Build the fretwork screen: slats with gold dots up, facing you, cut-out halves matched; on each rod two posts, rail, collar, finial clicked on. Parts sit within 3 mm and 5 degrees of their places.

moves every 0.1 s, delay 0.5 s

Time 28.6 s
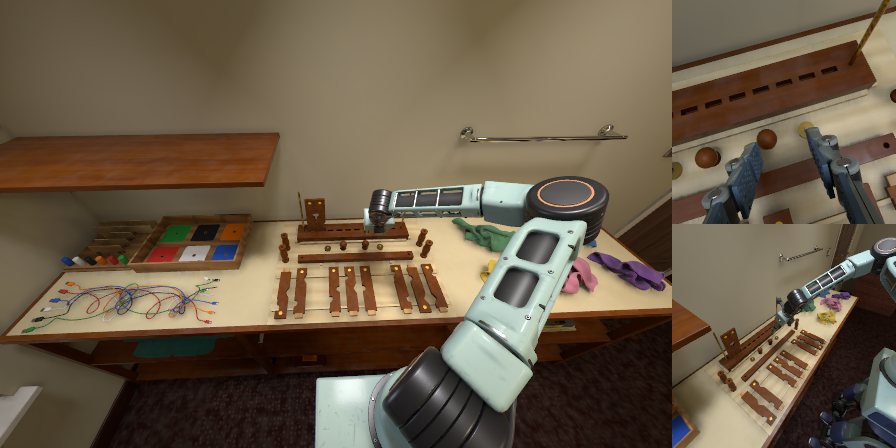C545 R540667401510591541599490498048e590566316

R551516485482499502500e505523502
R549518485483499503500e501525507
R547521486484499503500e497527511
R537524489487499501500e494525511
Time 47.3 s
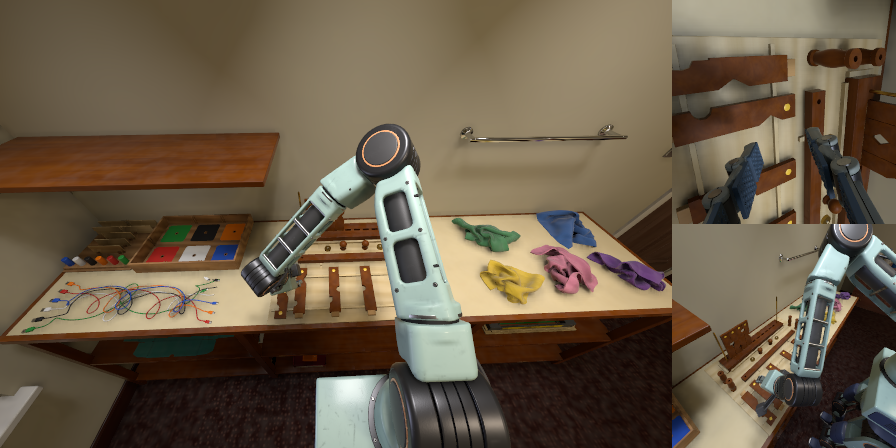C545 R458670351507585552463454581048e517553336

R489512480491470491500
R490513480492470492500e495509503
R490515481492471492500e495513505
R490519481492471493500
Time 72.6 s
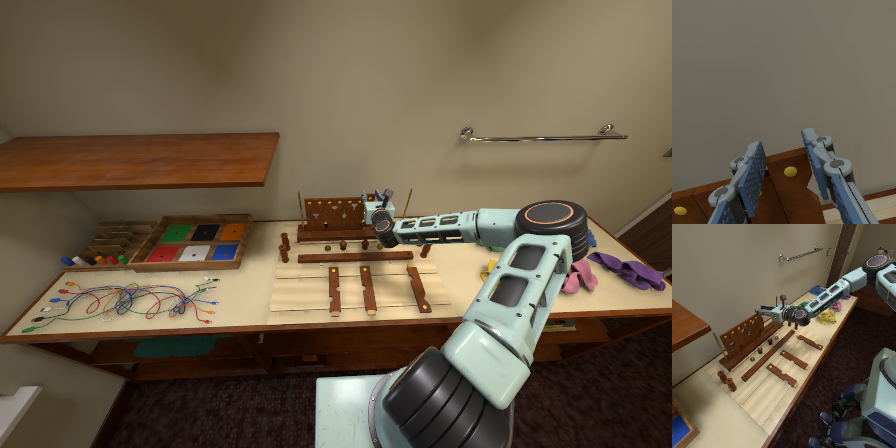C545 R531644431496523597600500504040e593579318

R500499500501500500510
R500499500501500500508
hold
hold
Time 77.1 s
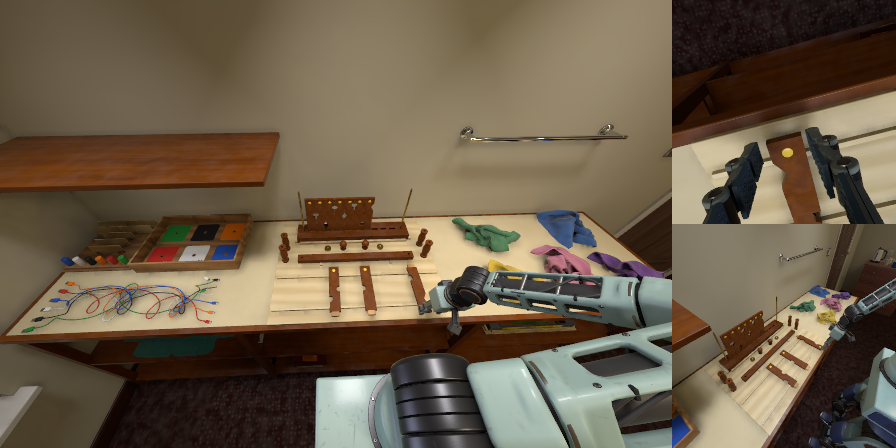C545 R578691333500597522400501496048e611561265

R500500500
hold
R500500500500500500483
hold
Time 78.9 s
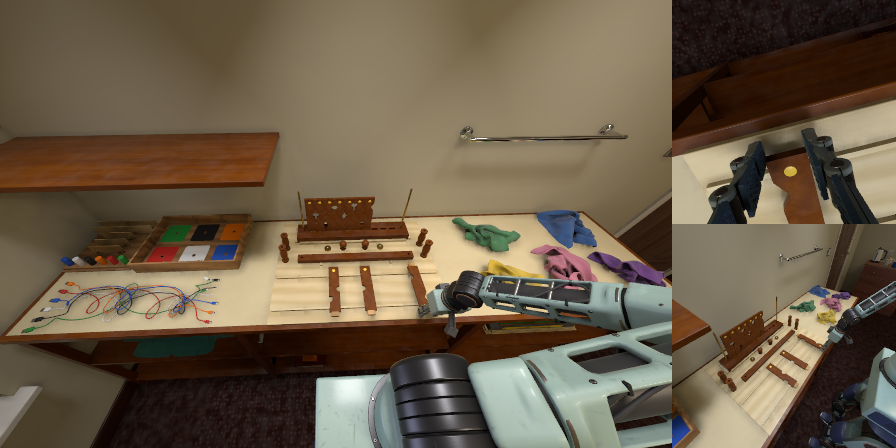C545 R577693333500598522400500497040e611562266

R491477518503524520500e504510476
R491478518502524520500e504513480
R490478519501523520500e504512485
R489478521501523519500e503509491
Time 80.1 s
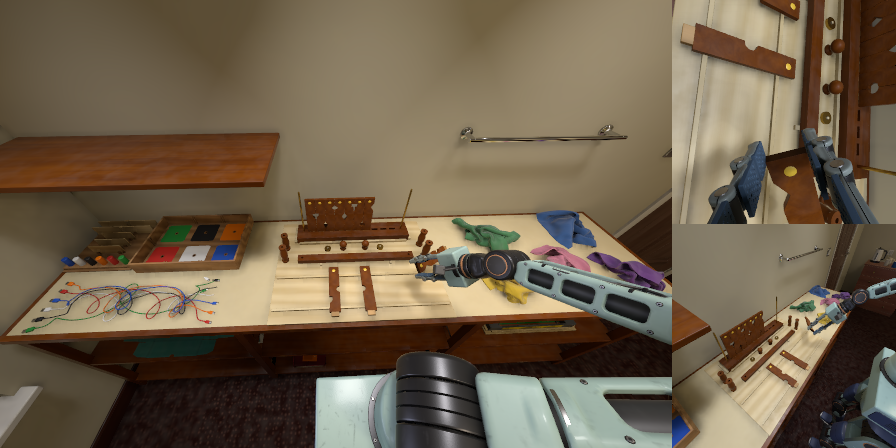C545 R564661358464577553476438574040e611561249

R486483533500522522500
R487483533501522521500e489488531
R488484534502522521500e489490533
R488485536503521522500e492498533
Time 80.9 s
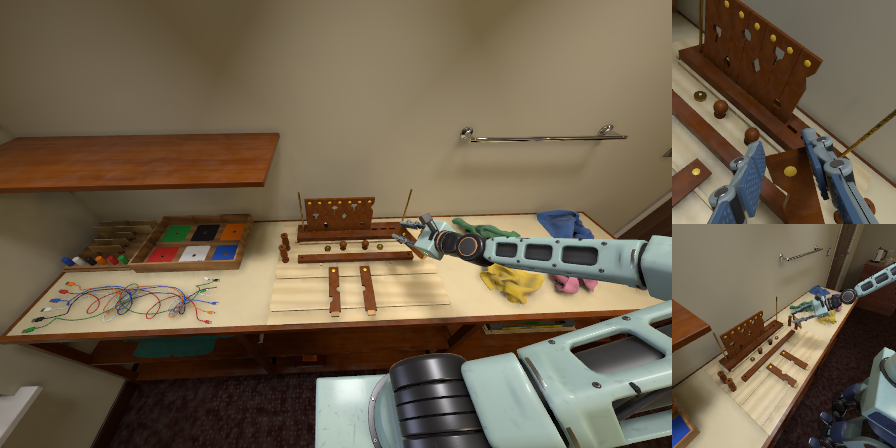C545 R552645387467553578565452560040e604549273

R491493546509520519500e498540543
R491499547509517516500e495545544
R492505543507511512500e491539538
R494508534504505507500e492528526
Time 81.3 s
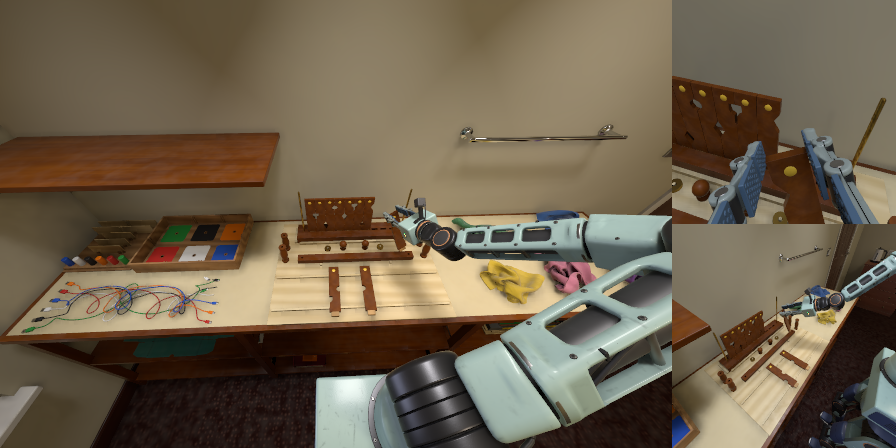C545 R547639404479538590592476531040e602554289

R497507524e494519516
R499504512
R499501504500500499500
R500499500
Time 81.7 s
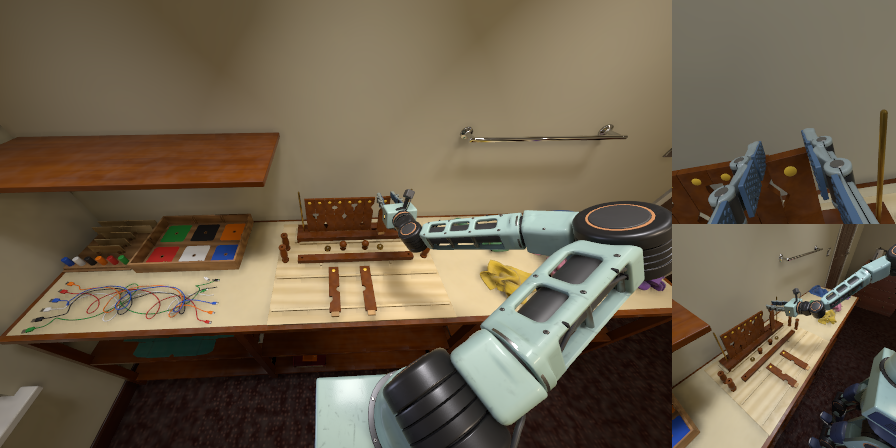C545 R543639424495524597600498506040e599571307

hold
hold
hold
R499503500
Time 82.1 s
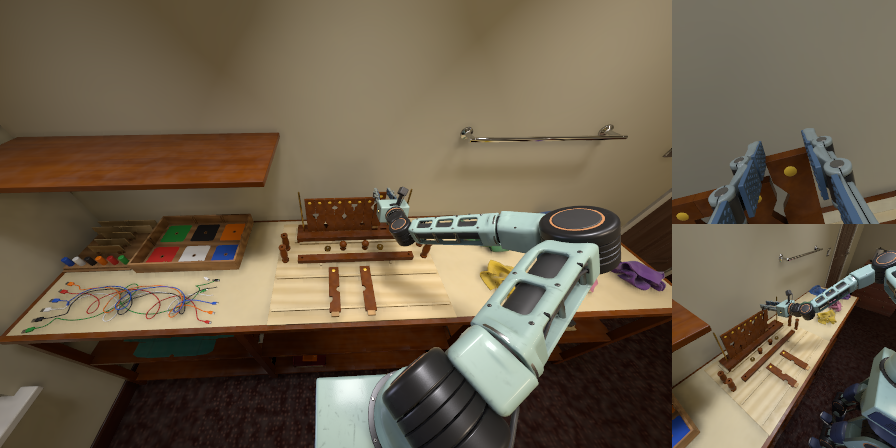C545 R542641431496523597600500504040e598576311

R498505500
R498505500
R499505500
R500505500
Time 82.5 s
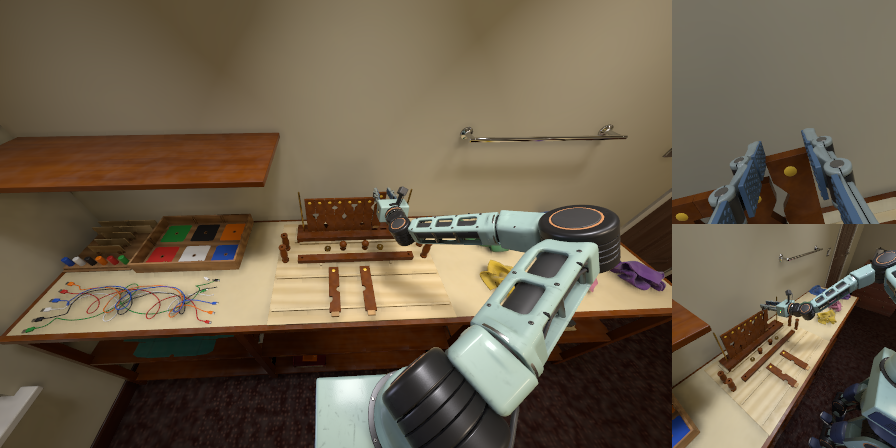C545 R542641431496523597600499504040e598576311

R500505500
R500505500
R500505500
hold
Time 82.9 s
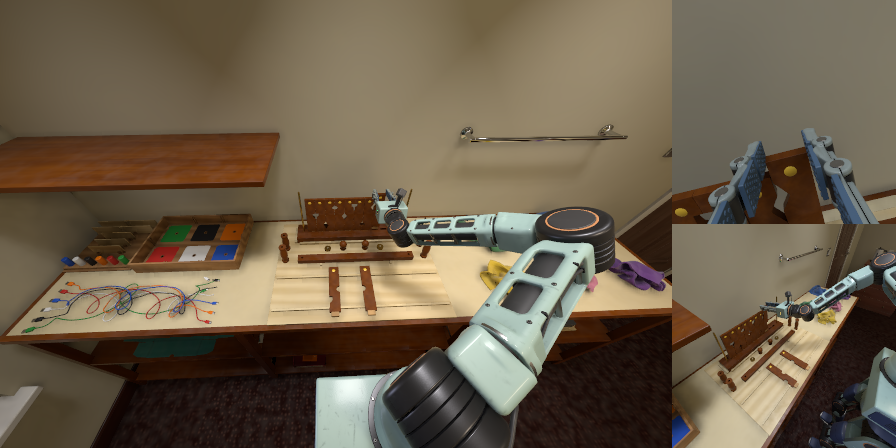C545 R542643431496523597600499504040e597578312

hold
R500500500
hold
R500500500500500500510
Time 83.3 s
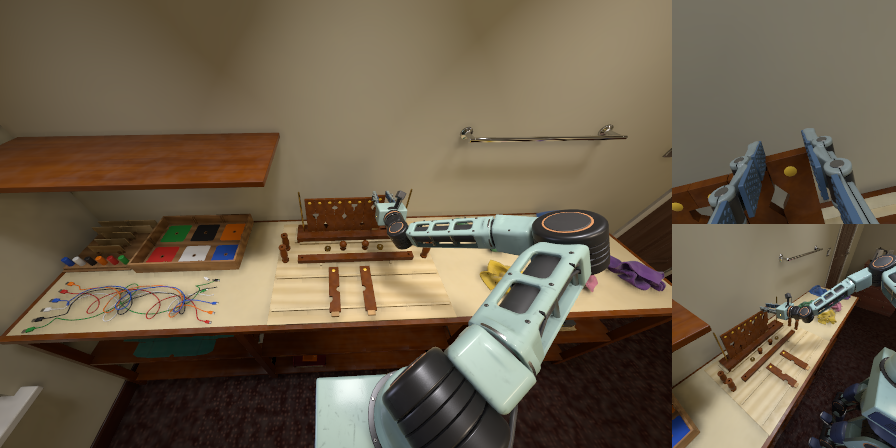C545 R542645431496523597600499504040e598580313

R500500500500500500508
hold
hold
R500500497
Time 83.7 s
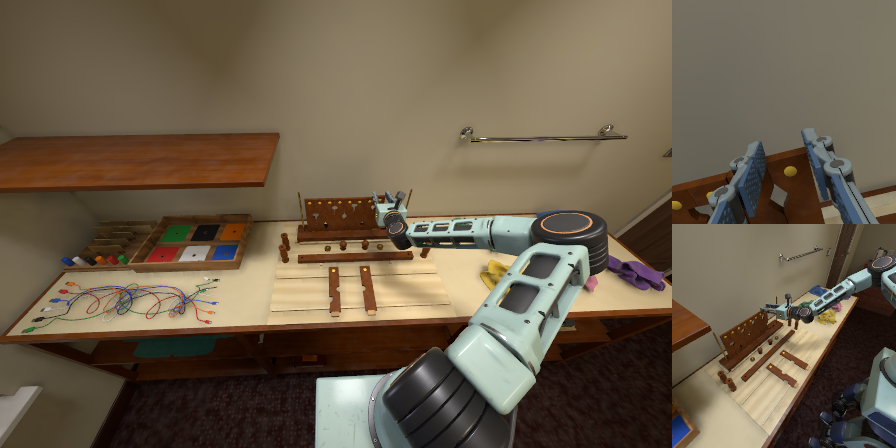C545 R542645431496523597600499504040e598580313

R501497484
R499495471499500500500
R489502466491503499500
R477514468482506497500
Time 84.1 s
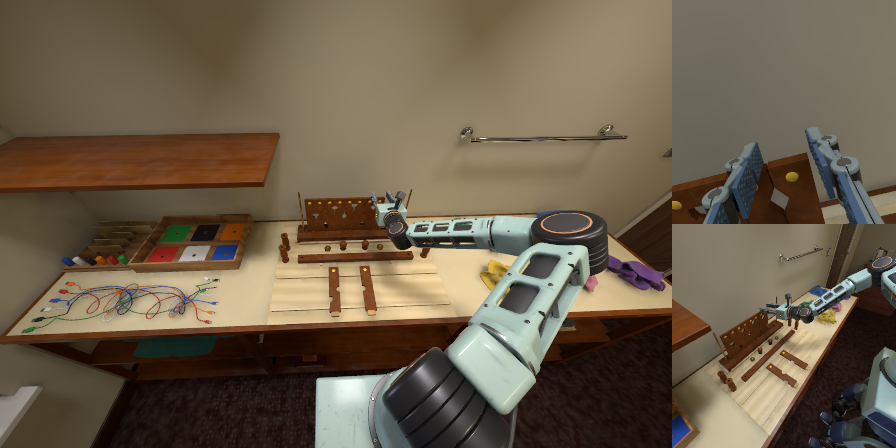C545 R542645431496523597600499504048e598580313

R468523476477507496500
R466527481474507497500
R466530482472507498500
R466531481471505498500
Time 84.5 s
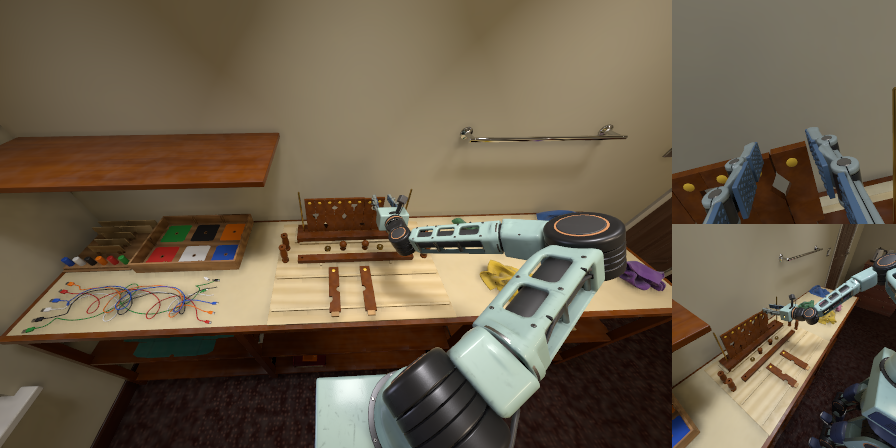C545 R540645420498528596600499502048e598574310

R467532479471503498500
R467533477470502499500
R467532476468500501500e471509520
R468530475467499503500e481524521
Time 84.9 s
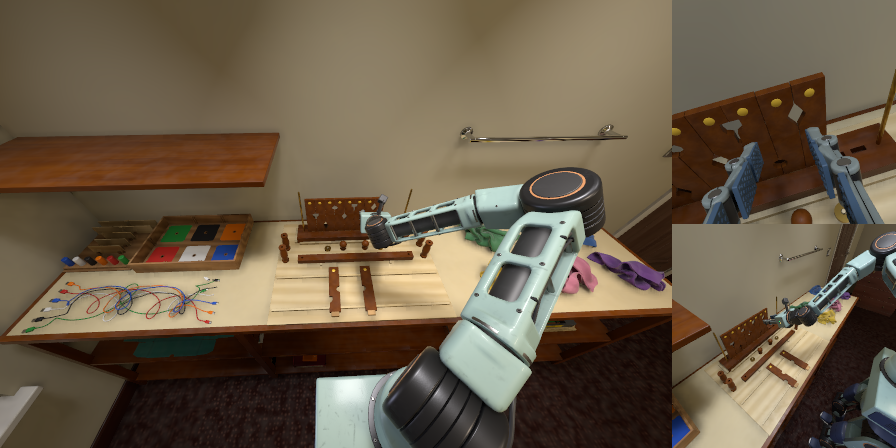C545 R526656411509561579600494493048e581560321

R469526475468499504500e486533521
R469523475468498505500e484540522
R470524475468497506500e481547522
R473526478472497506500e479549519
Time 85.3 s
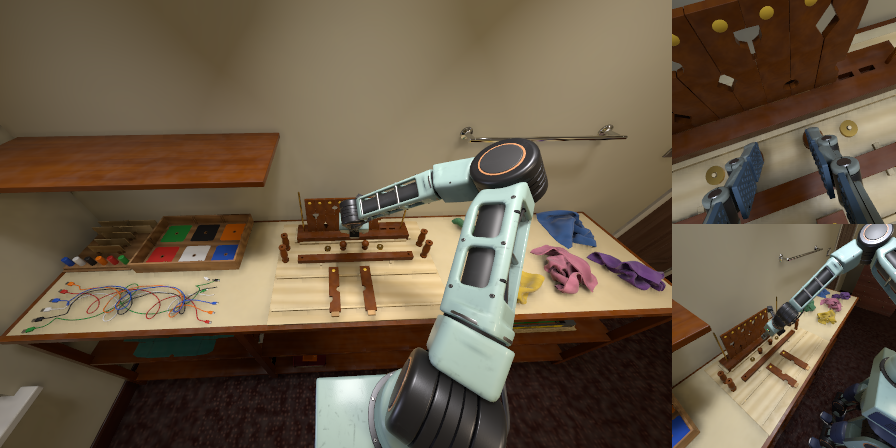C545 R511670402512588545599490495048e564557331

R481527484480498504500
R490525490489499502500
R496515496496500501500
hold
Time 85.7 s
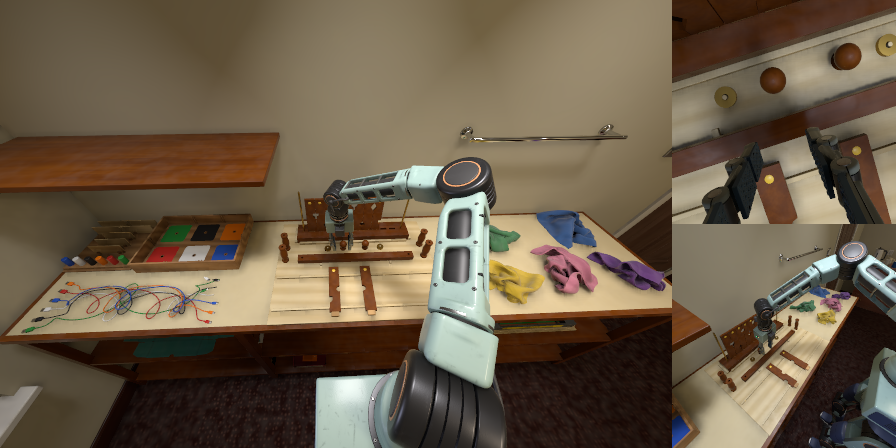C545 R498681391505600499600495501048e557574340

R500500500500500500500
hold
hold
hold
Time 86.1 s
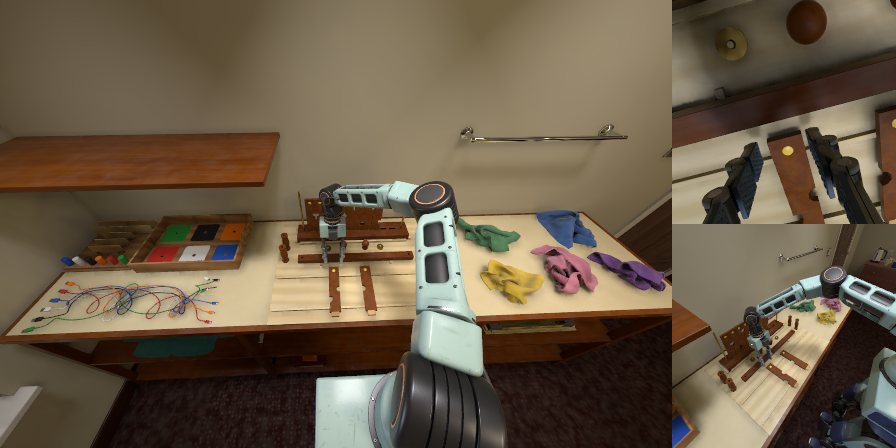C545 R492691386501598478600500503048e550588344

hold
hold
hold
R501509500
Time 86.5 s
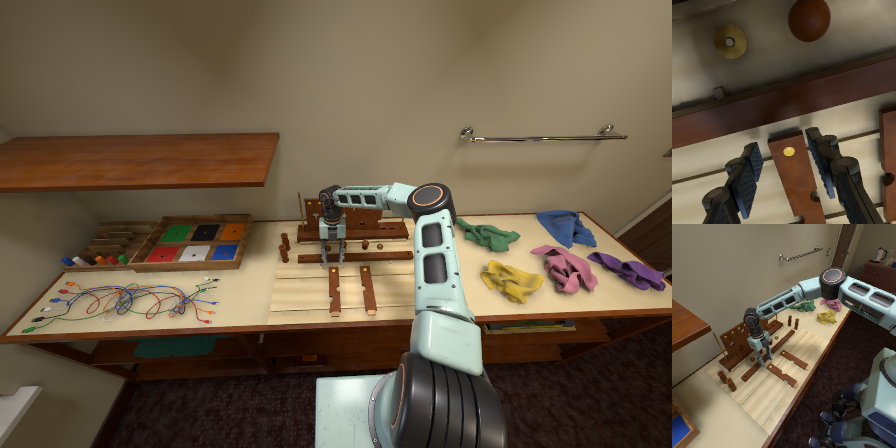C545 R492691386501598478600500504048e550588344

R501518500
R500520500
R500515500
R500508500
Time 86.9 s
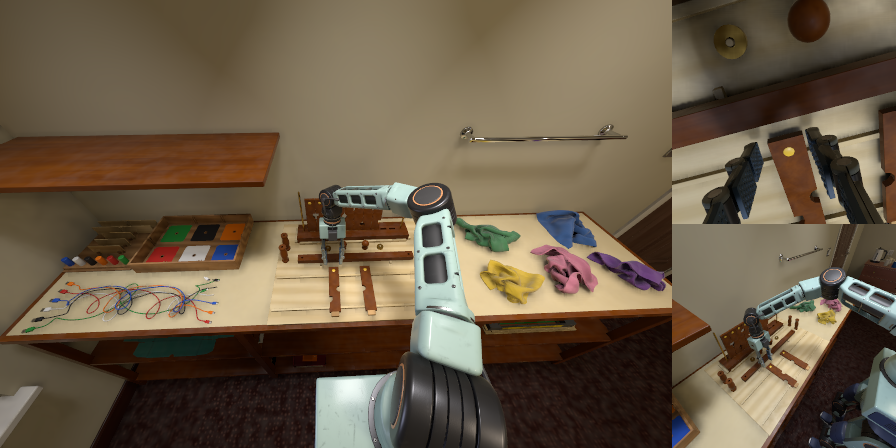C545 R492691386501598478600500503048e550588344

hold
hold
hold
hold
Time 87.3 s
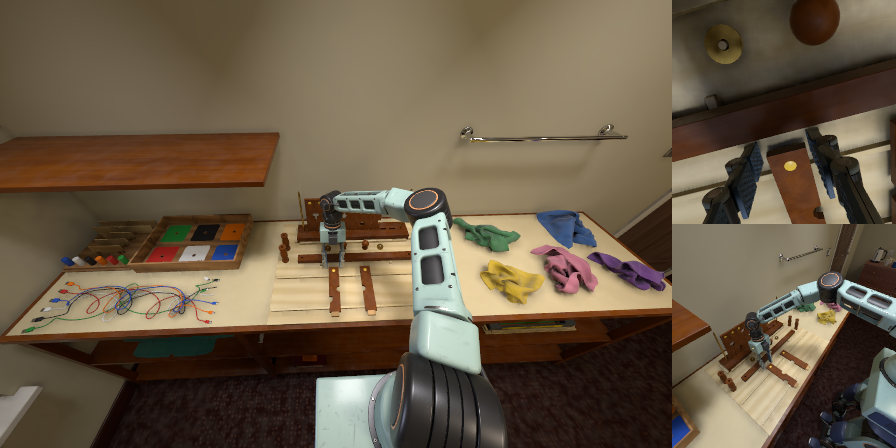C545 R492698386501598478600500503048e549592345

hold
hold
R500500500500500500483
hold
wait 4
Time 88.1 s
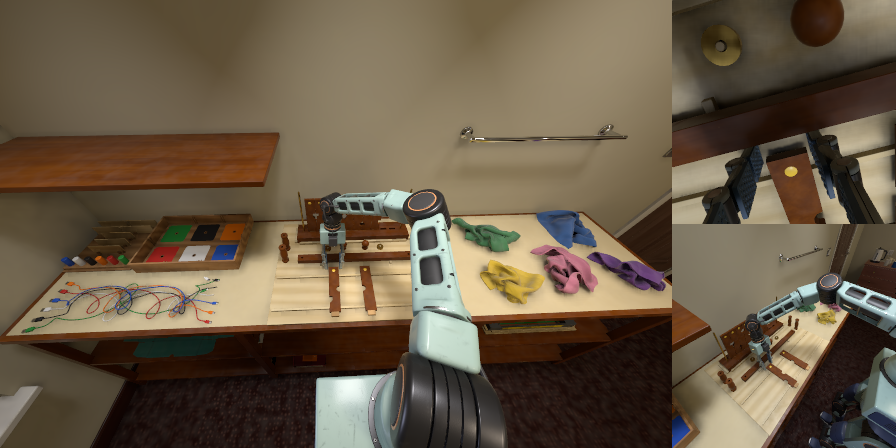C545 R492699386501598478600500503048e549592345

hold
hold
R500498500
R500488500
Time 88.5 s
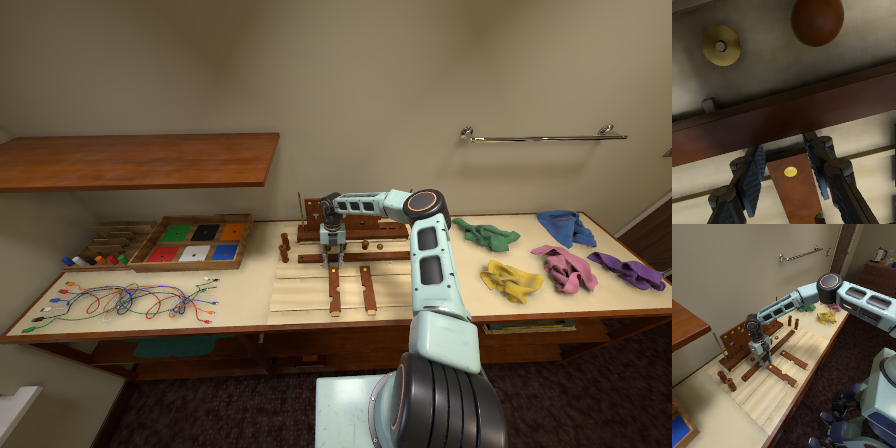C545 R492699386501598478600500503040e548592345

R501476501501500500500
R509465505508501500500
R518458508516503499500
R525456510521504499500e534447477
R528458511524504499500e532448472
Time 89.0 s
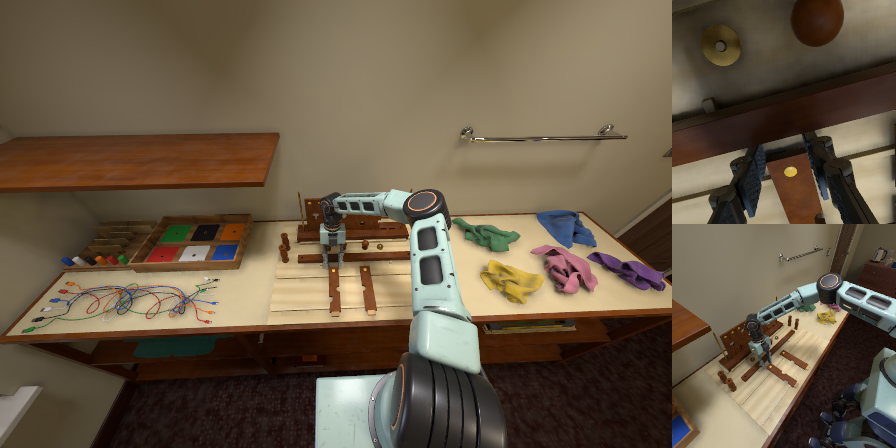C545 R492698386501598478600500503040e549591345

R529459513525504498500e525447468
R529460514525503498500e516450468
R529460516526503498500e512455467
R529460518526502498500e511463468
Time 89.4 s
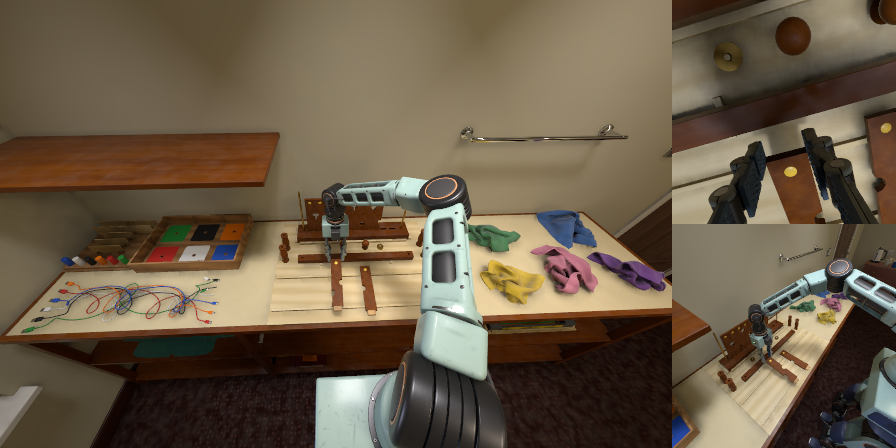C545 R496685388501600492600499501040e556578341

R530462519525501498500e513475471
R530464520525501498500e519487476
R532469522525499499500
R534473524525497499500
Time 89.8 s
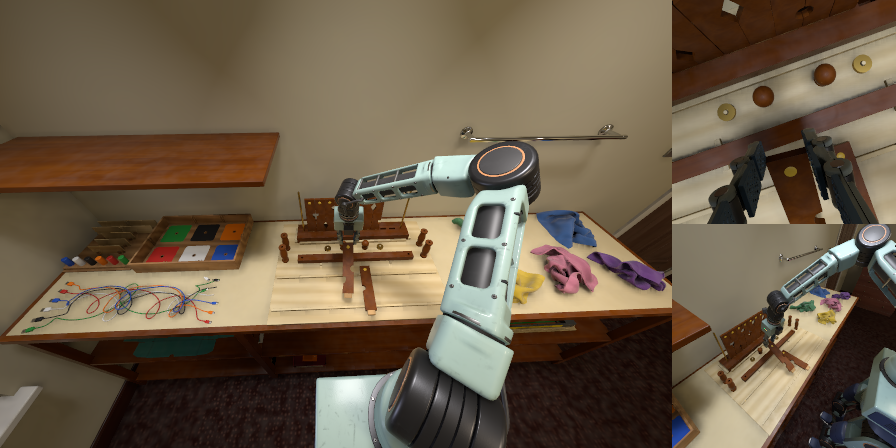C545 R510664395504594535600498495040e569550324

R537478525524496500500
R539483525523496500500
R542486527523495501500
R541490528522494501500
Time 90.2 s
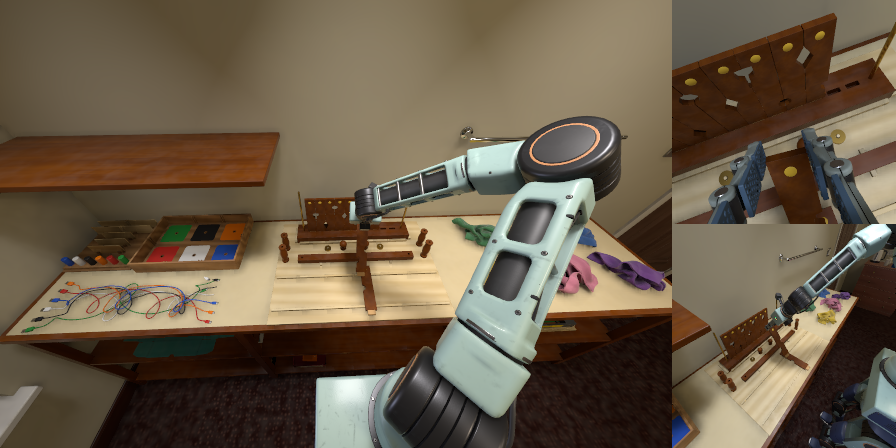C545 R524647403507573568600498492040e577543312

R534497531519495501500
R523505533514497500500
R510509530507498500500
R501509522
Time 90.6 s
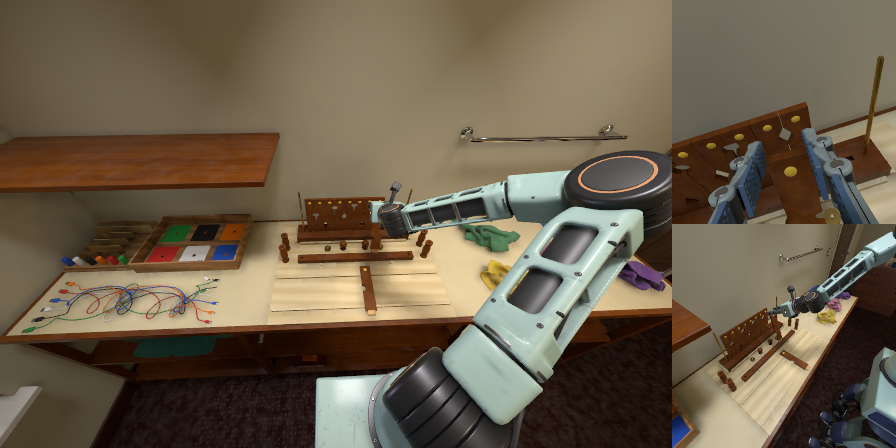C545 R540639414503546589600499497040e596558304

R499505511
hold
hold
hold
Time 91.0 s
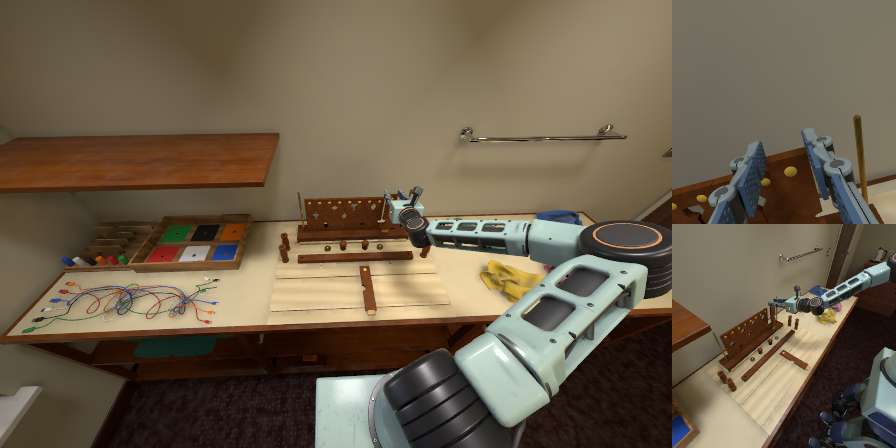C545 R553639427496524597600500504040e605579301

R498503501
R497505502
R498506501501500500500
R500505500
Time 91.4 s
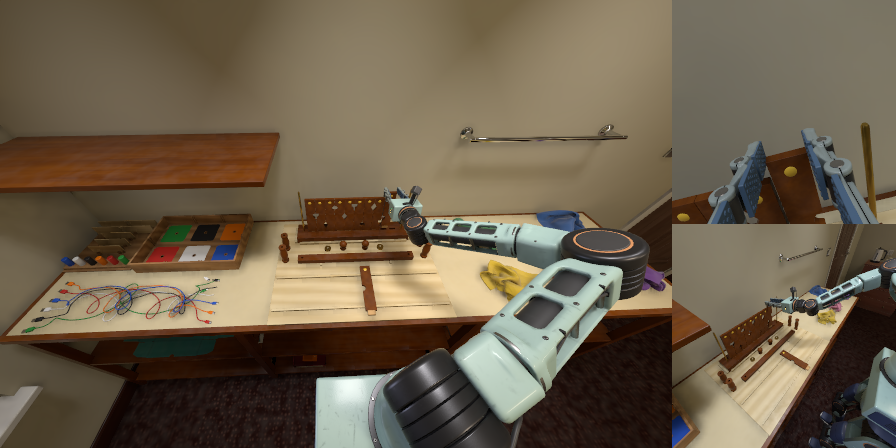C545 R553641431496523597600500505040e604581303

R501505499
R500505500
R500507500
R500509500
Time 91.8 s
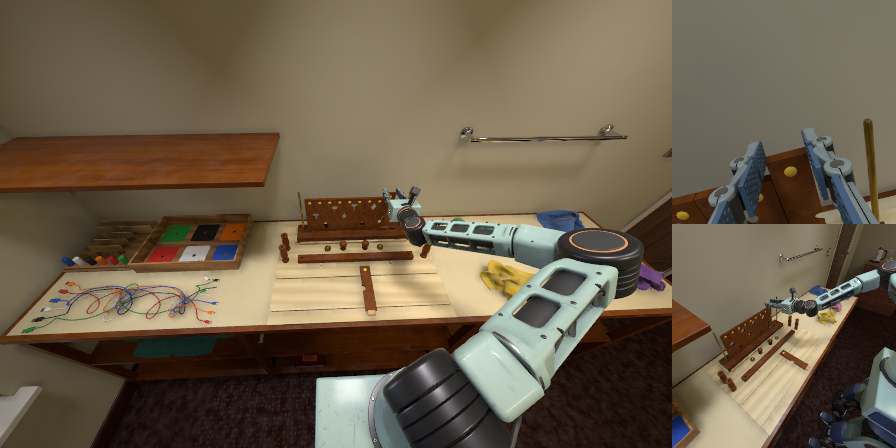C545 R552642431496523597600500505040e604583304

hold
hold
hold
R500504501
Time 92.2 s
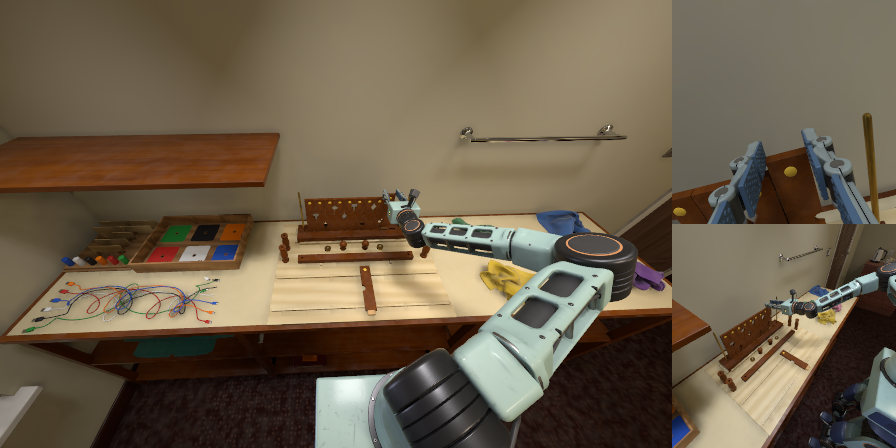C545 R552643432496521598600500505040e605585304

R500500501
R500495500
R499492499
R500493500
R500498500
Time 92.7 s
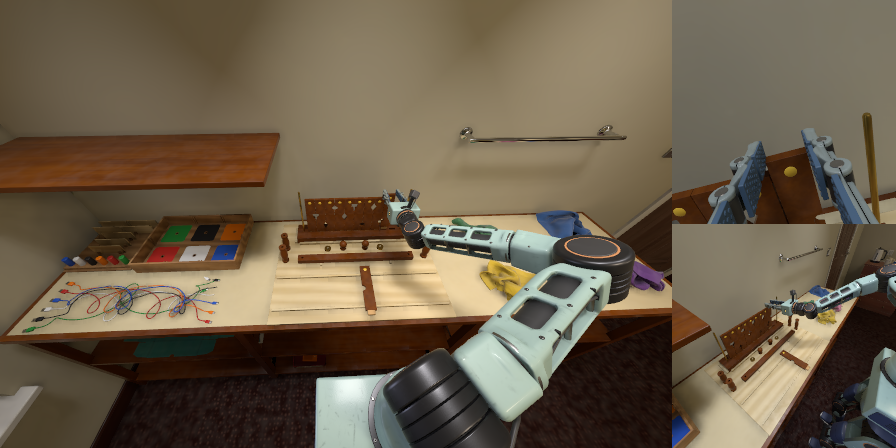C545 R552643432495521598600500505040e605586304

hold
hold
R500502500
R500504501
